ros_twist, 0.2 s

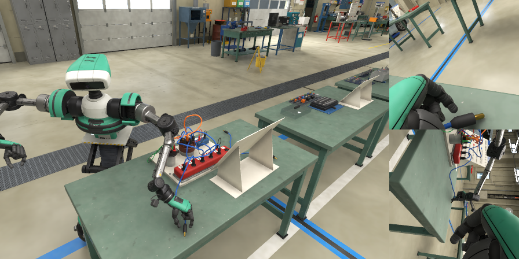R 466 -247 179, 66 40 -64, -42 90 12, 15, tips 15 26 124, 15 69 125, 6 43 74, -10 40 66, -21 39 59. L 619 569 28, 21 16 -96, -4 -98 -17, 21, tips 15 -22 124, 15 -71 125, 6 -44 74, -10 -40 66, -21 -39 59. Base. Camera 1359 620 917, -88 -3 -48, -6 100 4

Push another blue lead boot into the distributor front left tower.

right_twist: {linear: {x: 0.000, y: 0.000, z: 0.000}, angular: {x: 0.00, y: 0.00, z: 0.00}}
right_gripper: {position: 0.015}
right_thumb: {thumb_x: 0.000, thumb_y: 0.000, thumb_z: 0.000}
right_index: {index_x: 0.000, index_y: 0.000, index_z: 0.000}
right_middle: {middle_x: 0.000, middle_y: 0.000, middle_z: 0.000}
right_ring: {ring_x: 0.000, ring_y: 0.000, ring_z: 0.000}
right_little: {little_x: 0.000, little_y: 0.000, little_z: 0.000}
left_twist: {linear: {x: 0.001, y: -0.001, z: -0.011}, angular: {x: 0.00, y: 0.00, z: 0.00}}
left_gripper: {position: 0.020}
left_thumb: {thumb_x: 0.000, thumb_y: 0.000, thumb_z: 0.000}
left_index: {index_x: 0.000, index_y: 0.000, index_z: 0.000}
left_middle: {middle_x: 0.000, middle_y: 0.000, middle_z: 0.000}
left_ring: {ring_x: 0.000, ring_y: 0.000, ring_z: 0.000}
left_little: {little_x: 0.000, little_y: 0.000, little_z: 0.000}
cmd_vel: {linear: {x: 0.000, y: 0.000}, angular: {z: 0.00}}
